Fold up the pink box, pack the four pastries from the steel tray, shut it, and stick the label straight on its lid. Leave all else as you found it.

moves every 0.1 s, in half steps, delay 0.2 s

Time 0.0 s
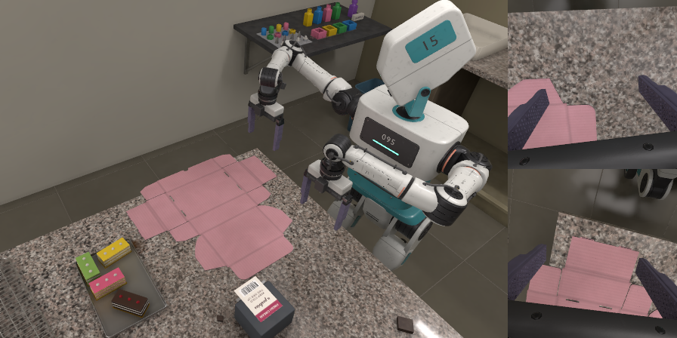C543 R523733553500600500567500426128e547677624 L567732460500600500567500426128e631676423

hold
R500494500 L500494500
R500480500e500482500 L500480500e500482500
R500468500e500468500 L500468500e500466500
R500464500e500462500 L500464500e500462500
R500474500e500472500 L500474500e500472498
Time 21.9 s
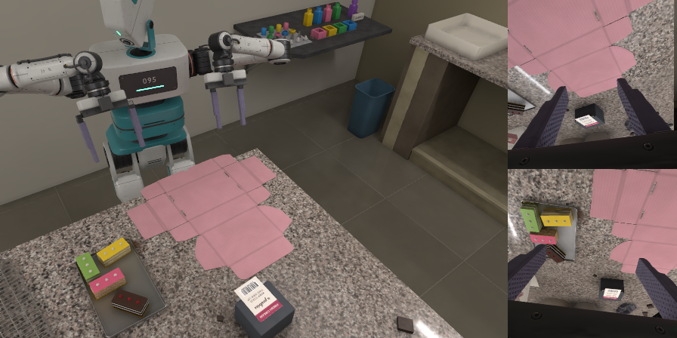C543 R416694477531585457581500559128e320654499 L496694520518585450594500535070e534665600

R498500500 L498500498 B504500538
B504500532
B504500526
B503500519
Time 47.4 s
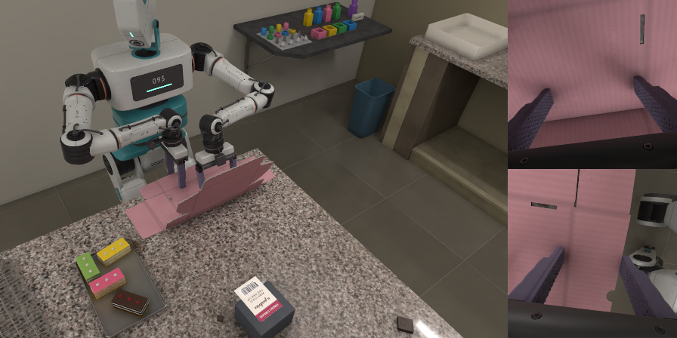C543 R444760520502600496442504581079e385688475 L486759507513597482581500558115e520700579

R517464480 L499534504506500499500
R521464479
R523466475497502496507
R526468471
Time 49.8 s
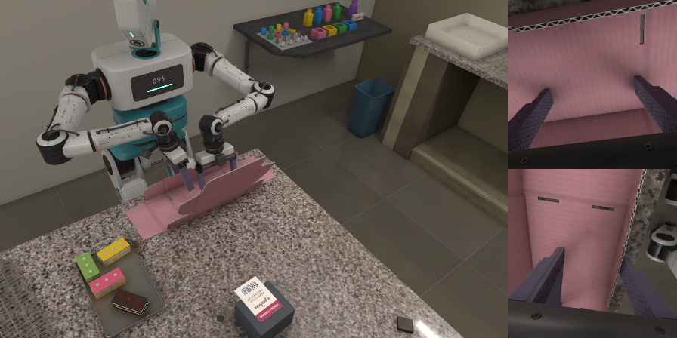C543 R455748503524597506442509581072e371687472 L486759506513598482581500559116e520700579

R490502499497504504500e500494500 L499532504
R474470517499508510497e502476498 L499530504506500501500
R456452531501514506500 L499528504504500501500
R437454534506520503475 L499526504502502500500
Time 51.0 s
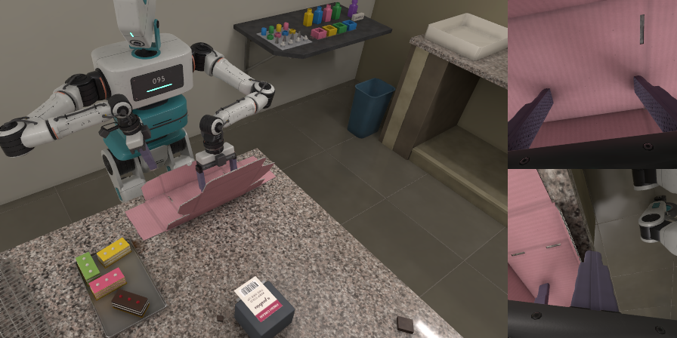C543 R424738512526596506483499599000e339684476 L486759506513598482581500559116e520700579

R480504495506516503500
R494502497502506500500
hold
hold
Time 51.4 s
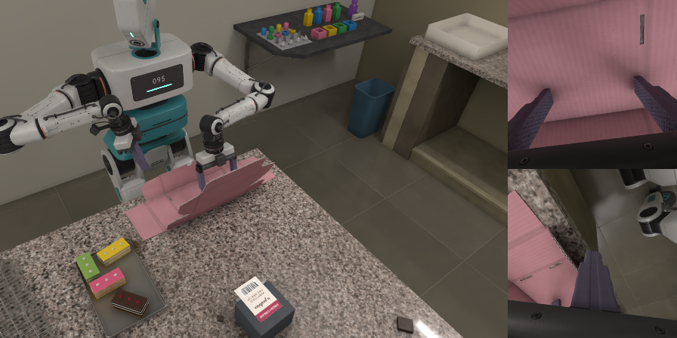C543 R419739512526596506497494600000e334684478 L486759506513598482581500559116e520700579

R502502498
hold
R502502498
R504504497
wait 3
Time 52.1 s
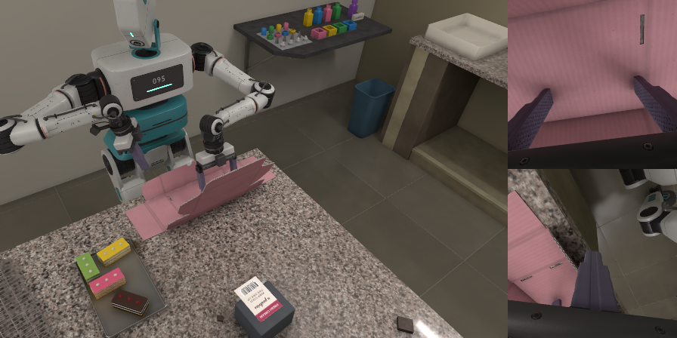C543 R420739511526596506497494600000e334684478 L486759506513598482581500559116e520700579

R505522493500498500500
R510544487e500512500
R509554489500498500500e500514498
R507554491
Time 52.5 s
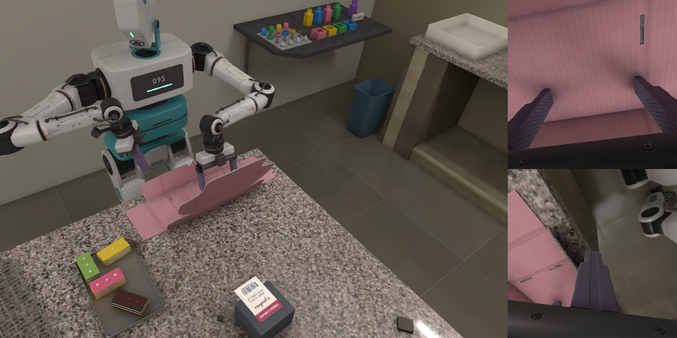C543 R420742510525596506496494600000e334685478 L486759506513598482581500559116e520700579

R503554494
R501550494
R501530480502504500500
R503510462504508501500
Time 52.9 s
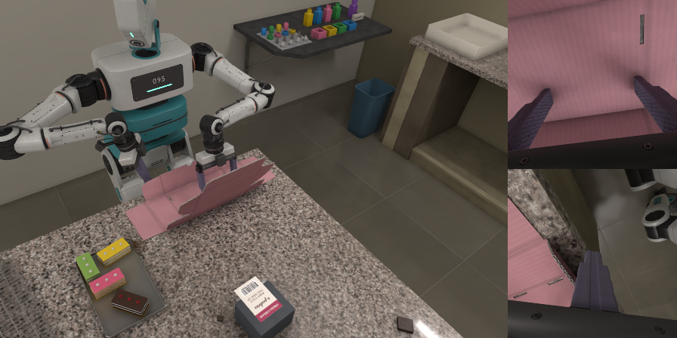C543 R421754509525596507495494600000e334689478 L486759506513598482581500559116e520700579

R508500453504512501500
R512500453508514501500
R526496453512516500500
R540490453514520500500
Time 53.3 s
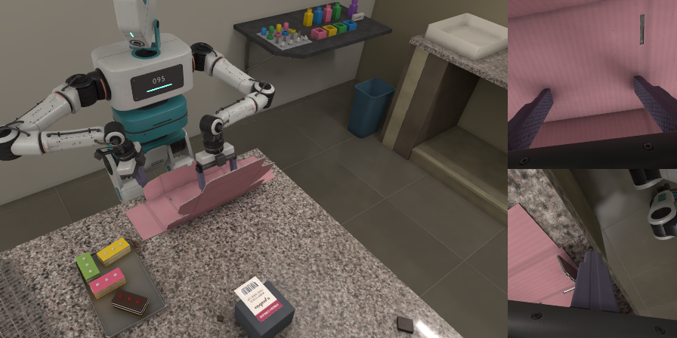C543 R422756501526596508502491600000e332691479 L486759506513598482581500559116e520700579

R547488462518524500500
R550490474520526499500
R554492487518528498500e534500488
R558494502518528498500e542496487
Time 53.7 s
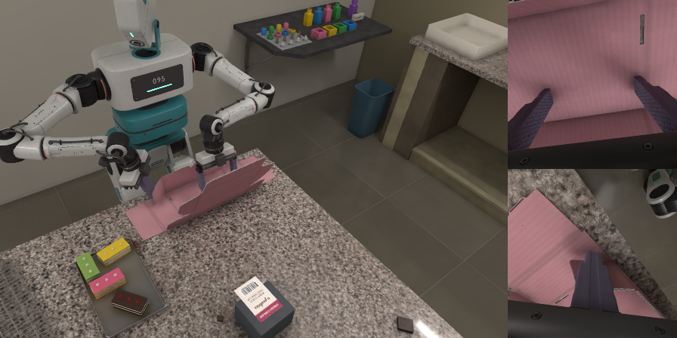C543 R431754492527595516518478596000e336691477 L486759506513598482581500559116e520700579

R558496520516528498500e540502489
R552500533516528500500e538506491
R539502541516528500500e525508495
R526506546516526500500e516510498
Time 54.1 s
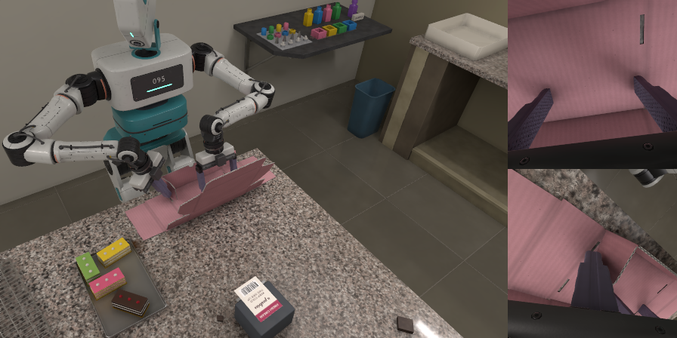C543 R443753495532592523537466586000e345691474 L486759506513598482581500559116e520700579

R514510550512516500500
R501512542506504499500
R489502491496490497500
R480492439486478498500
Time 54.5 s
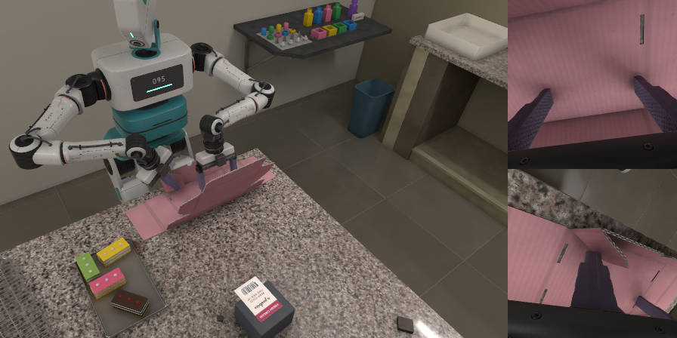C543 R447754506536590527550458576000e349694474 L486759506513598482581500559116e520700579

R465492425482474500500
R454498434486478500500
R462502437498496498500
R476506434513514496500
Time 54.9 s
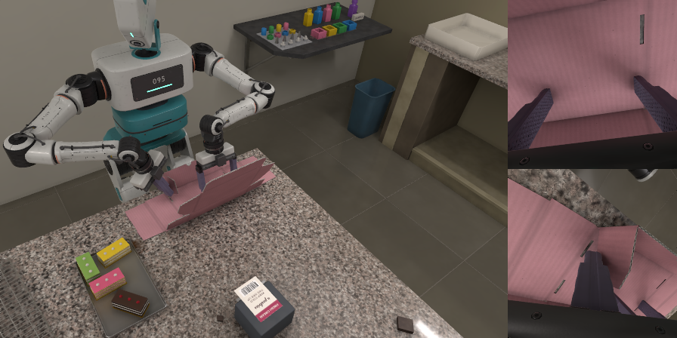C543 R441753494533592523537465586000e345692474 L486759506513598482581500559116e520700579

R488506438519522494500
R493504445519526494500
R495504447521528497500
R497504447521526497500e489502505
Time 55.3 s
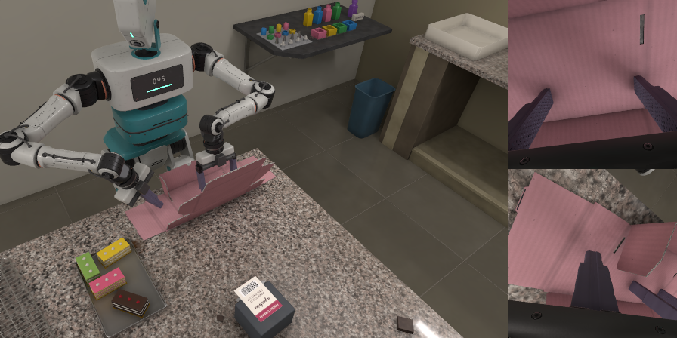C543 R436754479540587528546454576000e336694478 L486759506513598482581500559116e520700579

R499504445521526495500e494502503
R501506444519526494500e498506502
R515506431517522494500e521512493
R534504422513516494500e544514486
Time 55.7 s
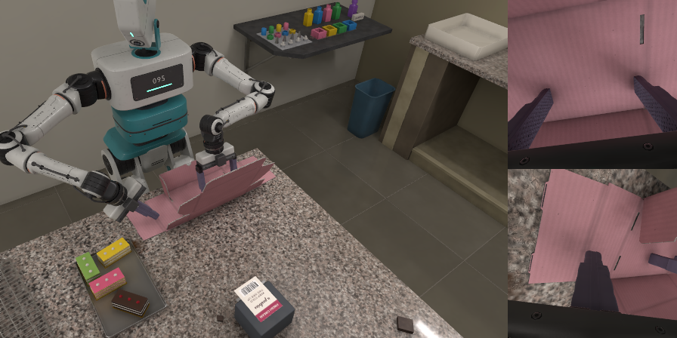C543 R435754467550581532557442558000e334695478 L486759506513598482581500559116e520700580

R552506426507508493500e569514479
R566508440503502494500
R577508484
R573508528498500502500
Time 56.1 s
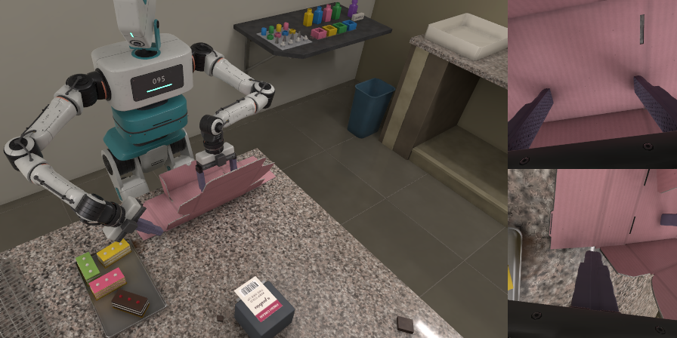C543 R443755453556576534558435549000e343697475 L486759506513598482581500559116e520700579

R528504548
R481498552494502499500
R466494556492502499500
R476492561492500497500e440482512
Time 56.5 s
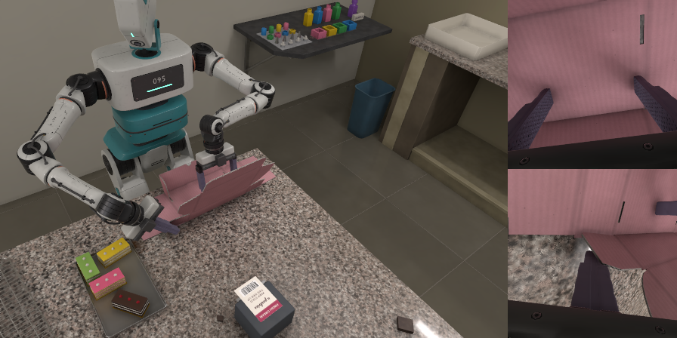C543 R453756459555576534558436550000e353699474 L486759506513598482581500559116e520700579

R494490562489500494500
R510492562485500494500
R529496556481500493500
R544498548475500493500
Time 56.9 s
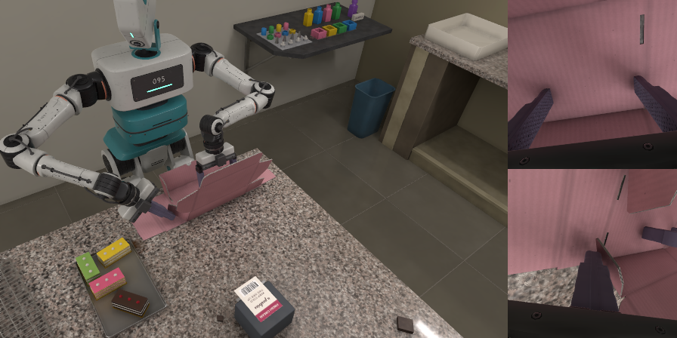C543 R450753474559577524557439556000e338695477 L486759506513598482581500559116e520700579

R558502532473502492500
R564506516472504494500
R561508498474504495500
R550508488478504495500
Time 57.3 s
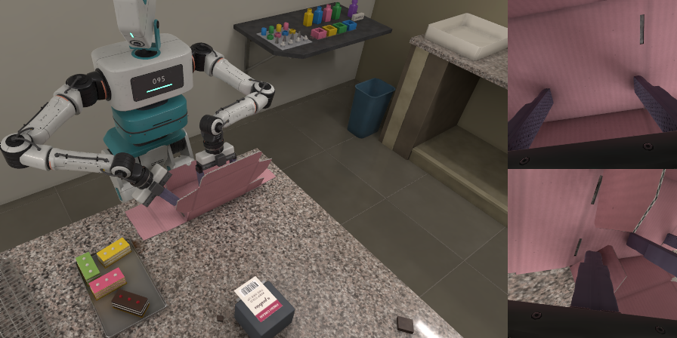C543 R461754481563578507555450566000e344695475 L486759506513598482581500559116e520700579

R530506488486502496500
R511504493
hold
hold
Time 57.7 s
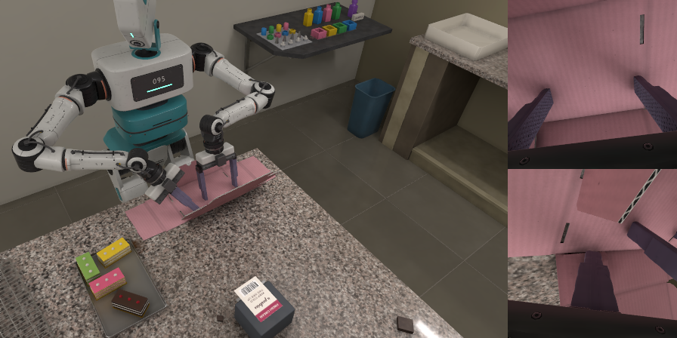C543 R468755479565576498555456571000e350696474 L486759506513598482581500559116e520700579

hold
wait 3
R467500502516498504500
R435496502529496508500
R425492488533496508500
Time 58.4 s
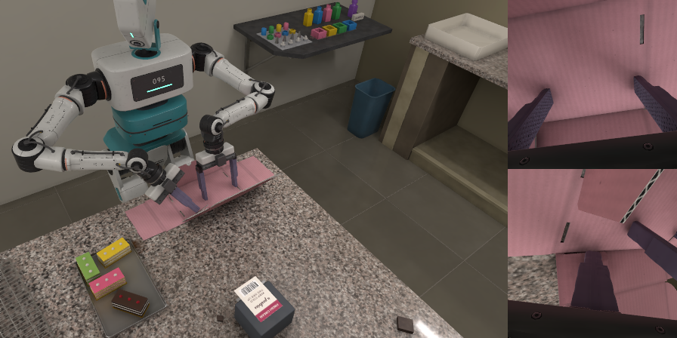C543 R467755480564576499555455570000e350696474 L486759506513598482581500559116e520700579

R428494477533496510510
R425494470524498519509
R422494468510500530516e483476504
R425492470502504534500e492472501
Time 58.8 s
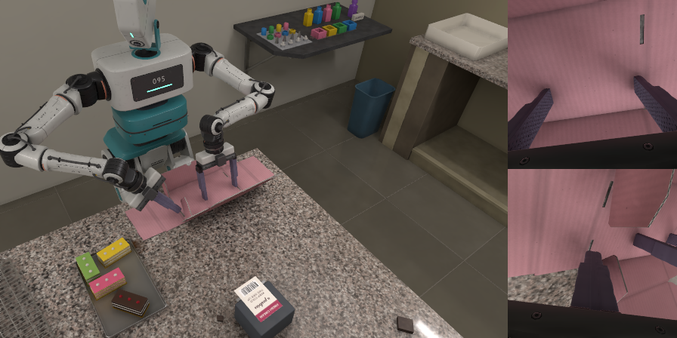C543 R450753476558579519557443559000e338695477 L486759506513598482581500559116e520700579

R431494475495504536521e500472498
R436498478491504535500
R446500479491504535521
R456506482489502535500
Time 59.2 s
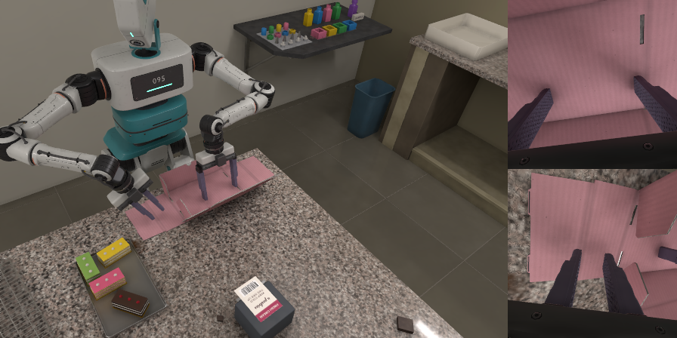C543 R434752471538591518571459558031e336690477 L486759506513598482581500559116e520700579

R466512483485500534519
R474522484486500530500
R479530487487502524500
R489522492492502515500
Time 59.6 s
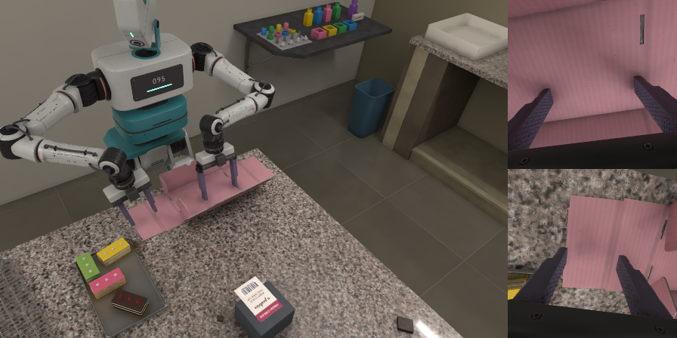C543 R425753468515599509579483559070e340686476 L486759506513598482581500559116e520700579

hold
R500502498
hold
R502504498
R502510498500498500500 L499524504
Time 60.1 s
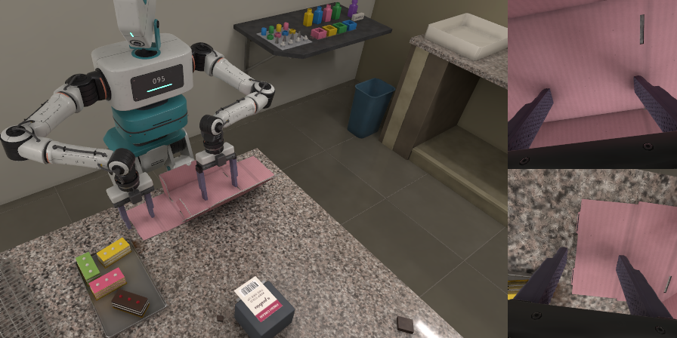C543 R423757466506600504580493559070e345686474 L486759506513598482581500559116e520700579

R502518500500496500500
R502520500 L499526504
R504516501 L499528504
R509510505
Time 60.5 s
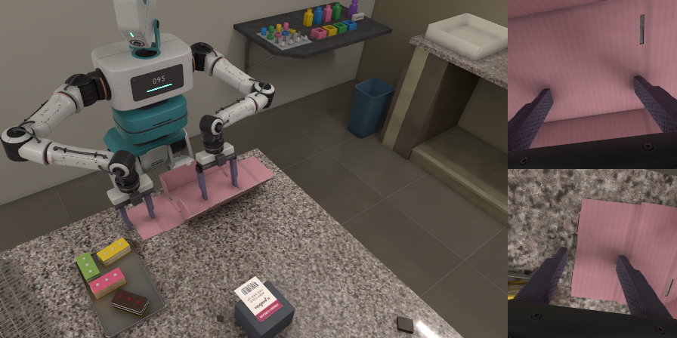C543 R423759466506600504579493560070e345687474 L486759506513598482581500559116e520700579

R519508511
R524508517
R526506518
R518506514 L499528504
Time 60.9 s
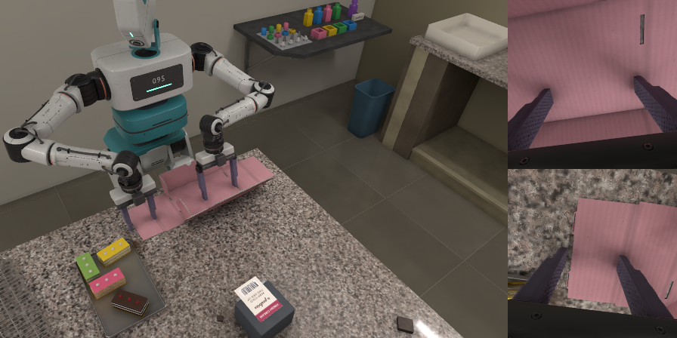C543 R424760467504600503580495560071e347687474 L486759506513598482581500559116e520700580

R515504510
R515492510
R517480512
R520470515505500495507
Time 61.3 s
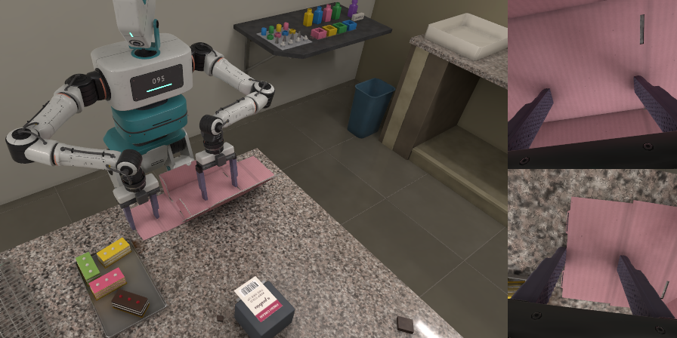C543 R425760468504600503580496560073e349687473 L486759506513598482581500559116e520700580

R524470515e508484499
R526472518
R530474520
R533478523
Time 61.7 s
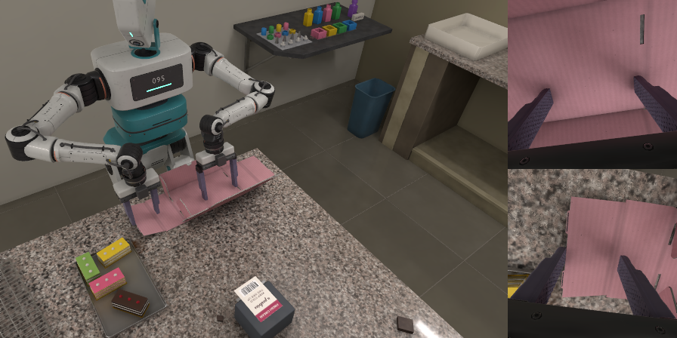C543 R426754469503600503580496560074e350685473 L486759506513598482581500558116e520700580

R531482522507498493490
R513490508512498483500
R491498491519498474500
R477502479522498473478
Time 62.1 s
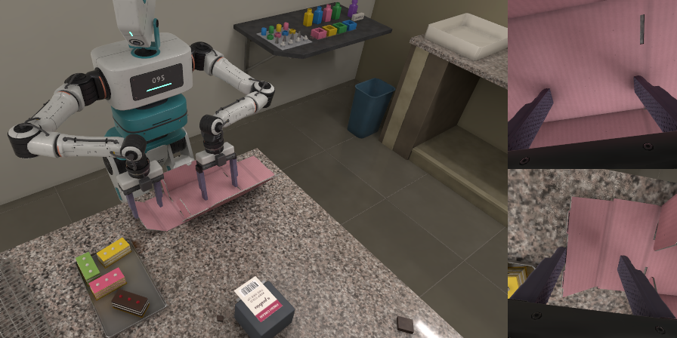C543 R429748471504600503580495560074e352682473 L486759506513598482581500558116e520700580

R471502474519500476480
R477516479514500482500
R480536481509500489500
R487550488505500495500
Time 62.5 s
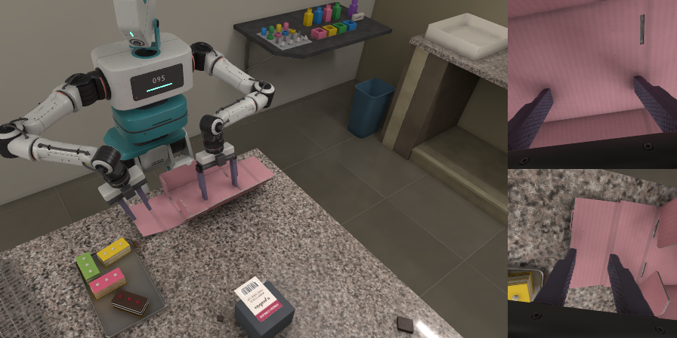C543 R423749466522596517576472558045e336687477 L486759506513598482581500558116e520700580

R497552494
R509532505
R521506513500500500495
R522484515
